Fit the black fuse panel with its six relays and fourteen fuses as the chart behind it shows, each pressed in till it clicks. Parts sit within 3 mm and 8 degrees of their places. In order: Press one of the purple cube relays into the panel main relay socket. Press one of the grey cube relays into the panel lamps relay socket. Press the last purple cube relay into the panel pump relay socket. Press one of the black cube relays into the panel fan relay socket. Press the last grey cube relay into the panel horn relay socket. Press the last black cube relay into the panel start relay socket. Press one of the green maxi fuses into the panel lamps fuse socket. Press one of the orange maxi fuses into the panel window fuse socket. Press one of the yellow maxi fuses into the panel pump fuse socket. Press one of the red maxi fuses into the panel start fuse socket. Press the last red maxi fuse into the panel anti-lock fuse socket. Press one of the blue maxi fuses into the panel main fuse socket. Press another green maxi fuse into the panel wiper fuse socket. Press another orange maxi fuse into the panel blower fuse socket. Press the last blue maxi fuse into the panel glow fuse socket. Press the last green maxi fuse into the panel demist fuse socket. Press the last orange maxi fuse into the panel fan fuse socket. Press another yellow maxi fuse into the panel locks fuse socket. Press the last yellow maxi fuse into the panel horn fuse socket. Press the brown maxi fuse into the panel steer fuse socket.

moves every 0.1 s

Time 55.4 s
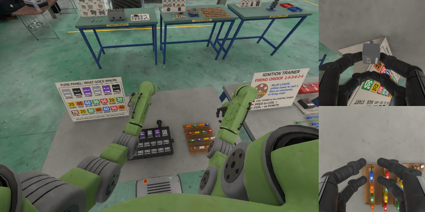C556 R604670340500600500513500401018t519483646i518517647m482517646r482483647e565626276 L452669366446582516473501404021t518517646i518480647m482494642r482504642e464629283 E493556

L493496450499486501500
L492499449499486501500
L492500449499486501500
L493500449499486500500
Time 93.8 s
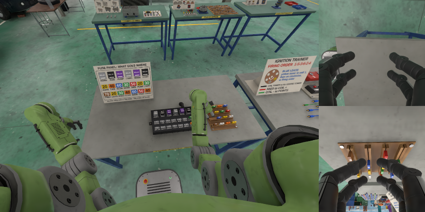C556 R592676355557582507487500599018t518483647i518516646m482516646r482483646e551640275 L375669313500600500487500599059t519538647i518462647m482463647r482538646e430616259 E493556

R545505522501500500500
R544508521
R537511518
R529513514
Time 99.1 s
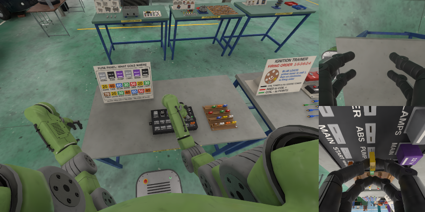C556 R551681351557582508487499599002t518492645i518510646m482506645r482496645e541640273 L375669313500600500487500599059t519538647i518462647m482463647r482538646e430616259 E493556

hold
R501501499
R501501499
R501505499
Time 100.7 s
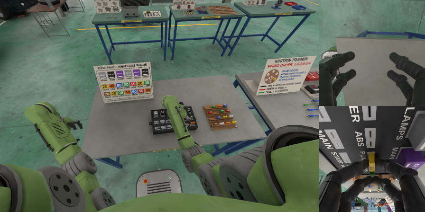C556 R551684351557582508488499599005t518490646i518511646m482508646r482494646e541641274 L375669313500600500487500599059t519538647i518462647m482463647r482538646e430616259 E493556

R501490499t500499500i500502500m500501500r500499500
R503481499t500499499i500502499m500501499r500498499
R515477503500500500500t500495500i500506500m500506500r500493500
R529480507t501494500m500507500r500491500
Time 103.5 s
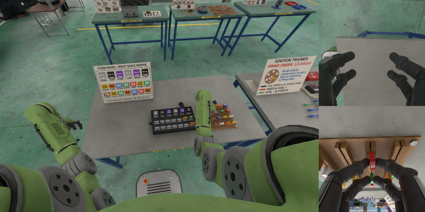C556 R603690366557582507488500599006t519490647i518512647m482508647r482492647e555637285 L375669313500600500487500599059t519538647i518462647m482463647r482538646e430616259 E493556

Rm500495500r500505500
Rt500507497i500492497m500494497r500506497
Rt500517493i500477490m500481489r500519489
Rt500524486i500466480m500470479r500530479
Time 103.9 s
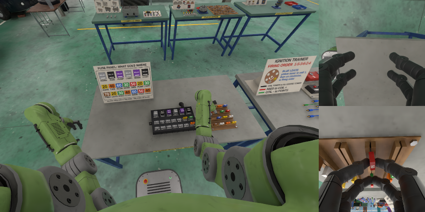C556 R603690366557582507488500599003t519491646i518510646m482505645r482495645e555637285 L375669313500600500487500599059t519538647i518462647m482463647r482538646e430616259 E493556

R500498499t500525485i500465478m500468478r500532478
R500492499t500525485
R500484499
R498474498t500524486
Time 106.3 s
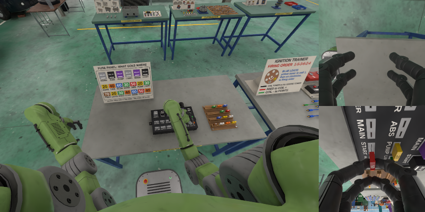C556 R553679339557582509487499599002t519492646i518510646m482505645r482495645e544642263 L375669313500600500487500599059t519538647i518462647m482463647r482538646e430616259 E493556

R501507499
R501510499
R501507499
hold
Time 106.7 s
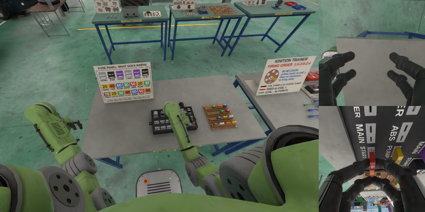C556 R553681339557582510486497599002t518492646i518510646m482505645r482495645e545643262 L375669313500600500487500599059t519538647i518462647m482463647r482538646e430616259 E493556

hold
R502506499
R502510499
R502512498
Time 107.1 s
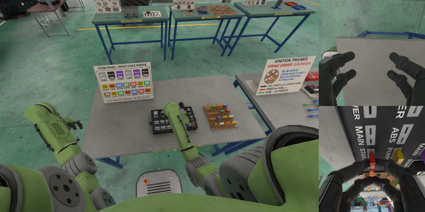C556 R553683340557582511486496599002t518492646i518510646m482505645r482495645e545643262 L375669313500600500487500599059t519538647i518462647m482463647r482538646e430616260 E493556

R503514499
R504512500
R503509499
hold
hold
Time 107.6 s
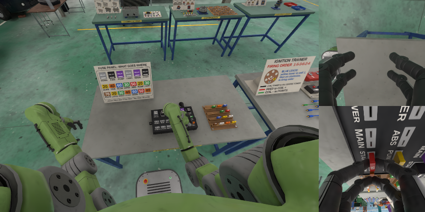C556 R553684340556582511486496599002t518492646i518510645m482505645r482495645e545643262 L375669313500600500487500599059t519538647i518462647m482463647r482538646e430616260 E493556

R502507499t500513494i500481491m500483491r500517491
R502504499t500501500i500499500m500499500r500501500
R501502499t500499500i500501500m500501500r500499500
R501498499t500499500i500501500m500501500r500499500
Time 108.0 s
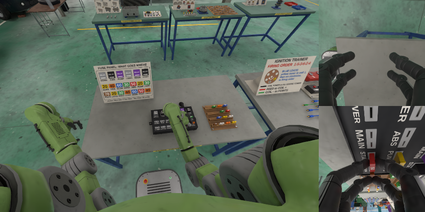C556 R553684339556582510486497599006t518490646i518512646m482507646r482493646e545643261 L375669313500600500487500599059t519538647i518462647m482463647r482538646e430616259 E493556

R501489499499500499500t500498499i500501499m500501499r500499499
R503480500498500500500t500498499i500502499m500502499r500498499
R515477504498500500500t500494500i500506500m500507500r500492500
R530480509i500505501m500508501r500492501
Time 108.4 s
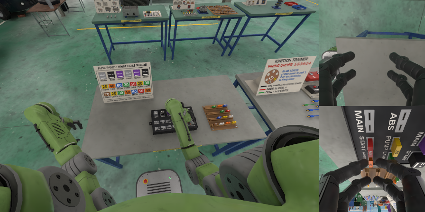C556 R557677340556582508486499599014t518485646i518516645m482511645r482489645e545642263 L375669313500600500487500599059t519538647i518462647m482463647r482538646e430616259 E493556

R541489514i500502501r500493501
R546496517i500500501m500504501
R548500517
R548501517t501500500
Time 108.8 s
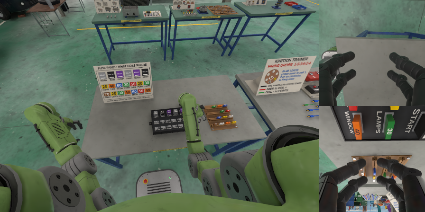C556 R573675347556582508486500599018t518483646i518517646m482516646r482484646e547642267 L375669313500600500487500599059t519538647i518462647m482463647r482538646e430616259 E493556

R548501516
R548501516
R548501516
R548501517501501500500
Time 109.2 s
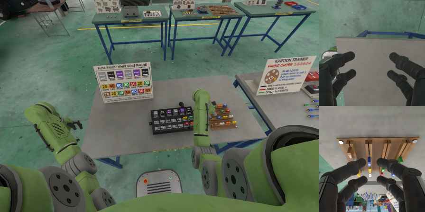C556 R596675355556582507487500599018t519483646i518516647m482516646r482483646e552641274 L375669313500600500487500599059t519538647i518462647m482463647r482538646e430616259 E493556

R549501517
R548502517
R548502517
R547502516
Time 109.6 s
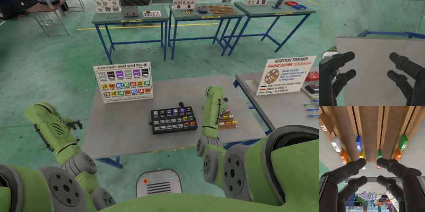C556 R616677362556582507488500599018t519483646i518516647m482516646r482483646e559637283 L375669313500600500487500599059t519538647i518462647m482463647r482538646e430616259 E493556

R547504516
R546507516
R539511514
R530513510
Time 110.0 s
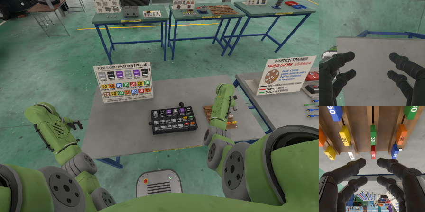C556 R634680369556582507488500599018t519483646i518516647m482516646r482483646e567631293 L375669313500600500487500599059t519538647i518462647m482463647r482538646e429616258 E493556

R519511506
R510508503
R503504501
hold
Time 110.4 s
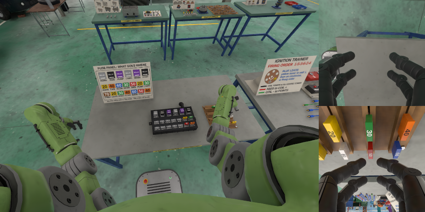C556 R638684370556582507488500599018t519483646i518516647m482516646r482483646e571629295 L375669312500600500487500599059t519538647i518462647m482463647r482538646e429616258 E493556

hold
hold
R500504499
R500509498t500502500i500497500m500498500r500502500
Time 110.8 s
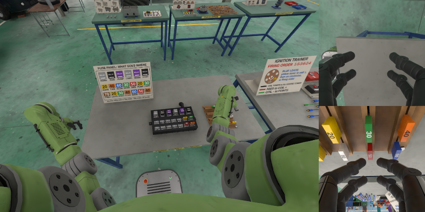C556 R638684370557582508487499599018t519483646i518516647m482516646r482483646e571629295 L375669313500600500487500599059t519538647i518462647m482463647r482538646e430616259 E493556

R500511498t500504500i500495500m500495500r500504500
R500509499t500504500i500495500
R499508498t500504500i500495500m500495500r500504500
R499507498t500504500i500495500m500495500r500504500
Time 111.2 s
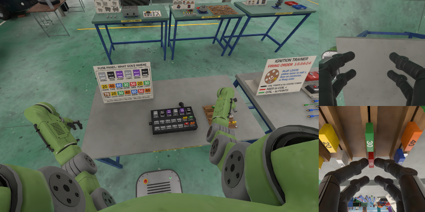C556 R638689370557582508487500599007t519488646i518511647m482511647r482488646e571629295 L375669313500600500487500599059t519538647i518462647m482463647r482538646e430616258 E493556

R500504499t500504500i500495500m500495500r500504500
Rt500499500i500500499m500495500r500504500
Rm500495500r500504500
Ri500501499r500504500
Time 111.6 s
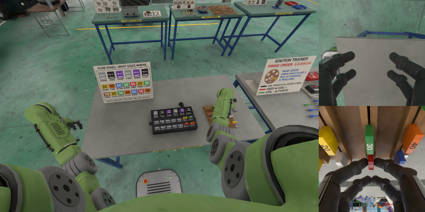C556 R638690370556582508487499599008t519487647i518511646m482506647r482492647e571629296 L375669313500600500487500599059t519538647i518462647m482463647r482538646e430616259 E493556

Rt500501499i500498499m500498499r500501499
Rt500511496i500485494m500486492r500514493
R500498499t500520490i500472485m500473483r500526484
R500491499t500525486i500466478m500467476r500533477
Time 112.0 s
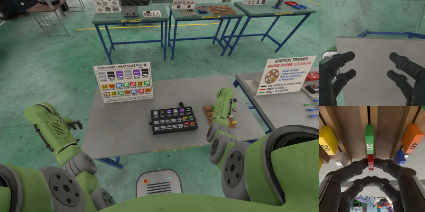C556 R638689370556582508487499599003t519490646i518508645m482504645r482494645e571629296 L375669313500600500487500599059t519538647i518462647m482463647r482538646e429616258 E493556

R499483499r500532478
R497473498i500467479m500468478r500532479
R493466497
R480466495t500523487
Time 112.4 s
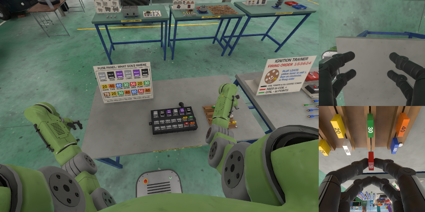C556 R636678370557582508487499599002t519490645i518508645m482504645r482494645e569630294 L375669313500600500487500599059t519538647i518462647m482463647r482538646e429616258 E493556

R465473492
R455483489
R451492489
R449498489
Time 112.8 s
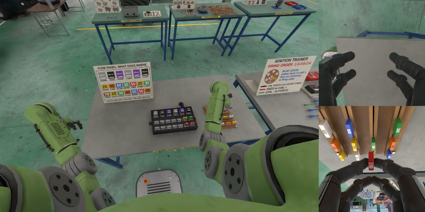C556 R617672366557582508487499599002t519490645i518508645m482504645r482494645e562634288 L375669313500600500487500599059t519538647i518462647m482463647r482538646e430616259 E493556

R449500489
R450500488
R450500488
R450501488
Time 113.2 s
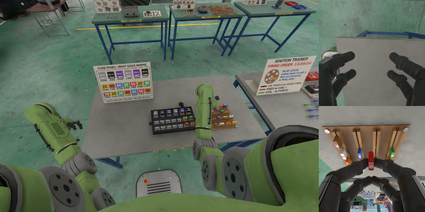C556 R596671361557582508487499599002t519490645i518508645m482504645r482494645e553638281 L375669313500600500487500599059t519538647i518462647m482463647r482538646e430616259 E493556

R450500489
R449500489499500500500
R449500489
R450500488
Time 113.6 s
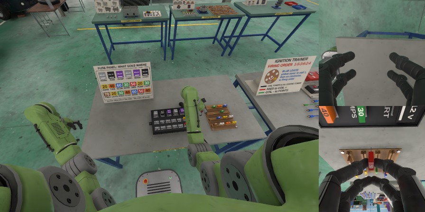C556 R574671356557582508487500599002t519490645i518508645m482504645r482494645e547639277 L375669313500600500487500599059t519538647i518462647m482463647r482538646e430616259 E493556

R450500489
R450500489
R450501488
R451503488
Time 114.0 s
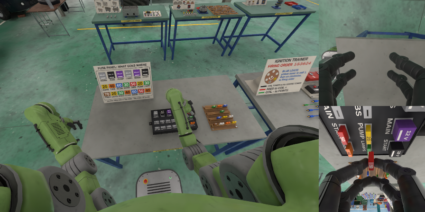C556 R553672352557582508487499599002t519490645i518508645m482504645r482494645e542638275 L375669313500600500487500599059t519538647i518462647m482463647r482538646e430616259 E493556

R454506490
R467513493
R482518495
R493515497
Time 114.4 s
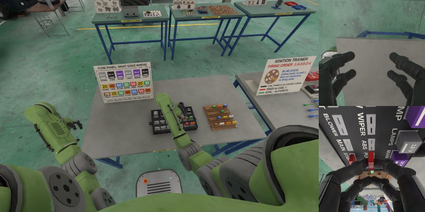C556 R541678349557582507487500599002t519490645i518508645m482504645r482494645e538638275 L375669313500600500487500599059t519538647i518462647m482463647r482538646e430616259 E493556

R499507499
R501502499
hold
hold
R501501499
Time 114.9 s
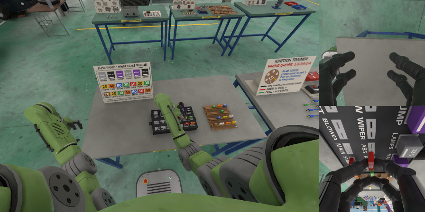C556 R541679349557582508487500599002t519490645i518508645m482504645r482494645e538639275 L375669313500600500487500599059t519538647i518462647m482463647r482538646e430616259 E493556

R502503499
R502507500
R501510500
R501507499
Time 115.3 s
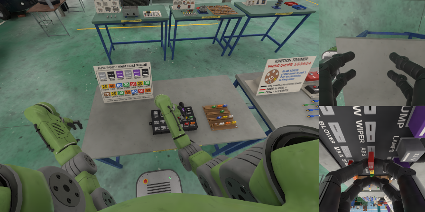C556 R541681350557582508487500599002t519490645i518508645m482504645r482494645e538639275 L375669313500600500487500599059t519538647i518462647m482463647r482538646e430616259 E493556

hold
hold
hold
R502506499
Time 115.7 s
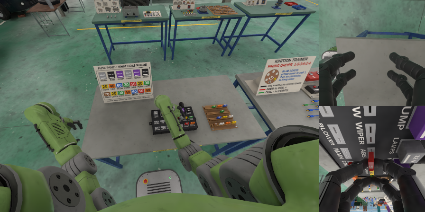C556 R541682350557582508487500599002t519490645i518508645m482504645r482494645e538639275 L375669313500600500487500599059t519538647i518462647m482463647r482538646e430616259 E493556

R502510499
R502512498
R503513498
R503511499
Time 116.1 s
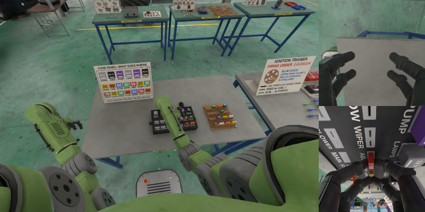C556 R541684351557582508487499599002t518490645i518508645m482504645r482494645e538640276 L375669313500600500487500599059t519538647i518462647m482463647r482538646e430616260 E493556

hold
hold
R502506498t500518492i500474486m500475485r500525486
R502504498t500506497i500491496m500491496r500509496
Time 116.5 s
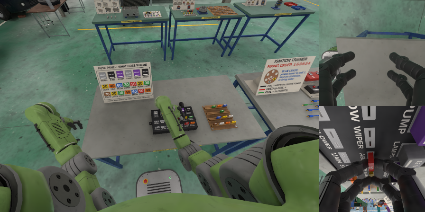C556 R541684351556582508487499599002t518490645i518508645m482504645r482494645e538640276 L375669313500600500487500599059t519538647i518462647m482463647r482538646e430616260 E493556

R501502499t500499500i500500501m500501500r500499500
R501499499t500499500i500501500
R501490498t500499500i500502500m500501500r500499500
R504481498t500499499i500502499m500501499r500499499
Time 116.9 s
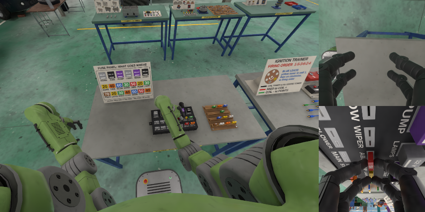C556 R541683349557582507487500599007t518487646i518511646m482506646r482492646e538639275 L375669313500600500487500599059t519538647i518462647m482463647r482538646e430616259 E493556

R516478500t500497499i500503499m500503499r500497499
R530480501t500497500i500504500m500505500r500495500
R541488501t500498501i500504501m500509501r500494501
R547496502t500499501i500503501m500508501r500495501
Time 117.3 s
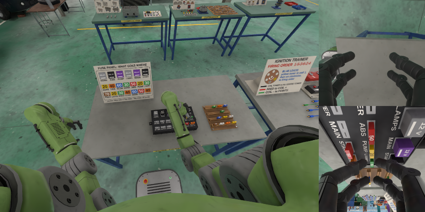C556 R549675350556582508487500599013t518485645i518514645m482510645r482488645e541639274 L375669313500600500487500599059t519538647i518462647m482463647r482538646e430616259 E493556

R548500503t500499501i500503501r500496501
R548501503
R547502502
R547502502
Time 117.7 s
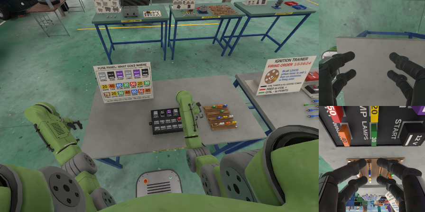C556 R572676352556582507487500599017t518483646i518517646m482516646r482484646e546641272 L375669313500600500487500599059t519538647i518462647m482463647r482538646e430616259 E493556

R547501502
R547501502
R548502502
R547502503
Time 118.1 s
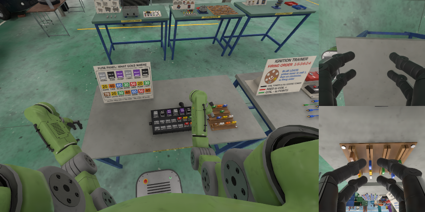C556 R589676353556582507487500599017t518483646i518517646m482516646r482484646e551641273 L375669313500600500487500599059t519538647i518462647m482463647r482538646e430616259 E493556

R546505503
R545508502
R540510502501501499500
R532512501
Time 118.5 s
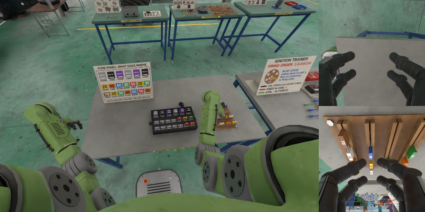C556 R611680355557582507488500599017t518483646i518517646m482516646r482484646e556640276 L375669313500600500487500599059t519538647i518462647m482463647r482538646e430616259 E493556

R521511501
R511508500
R504504499
R501501499
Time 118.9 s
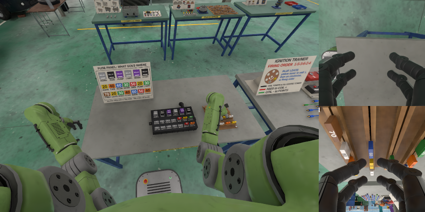C556 R617683355557582507488500599017t518483646i518517646m482516646r482484646e558640277 L375669313500600500487500599059t519538647i518462647m482463647r482538646e430616259 E493556

hold
hold
R499504499
R499509499t500502500i500498500m500498500r500502500
R499511499t500504500i500496500m500496500r500504500
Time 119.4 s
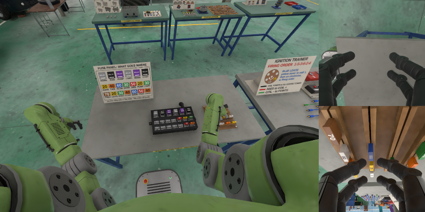C556 R617685355557582507488500599017t518484646i518517646m482516646r482484646e558640277 L375669313500600500487500599059t519538647i518462647m482463647r482538646e430616259 E493556

R500510499t500504500i500496500
R500509500t500504500i500495500m500496500r500504500
R500507499t500504500i500495500m500496500r500504500
R500503499t500504500i500495500m500496500r500504500
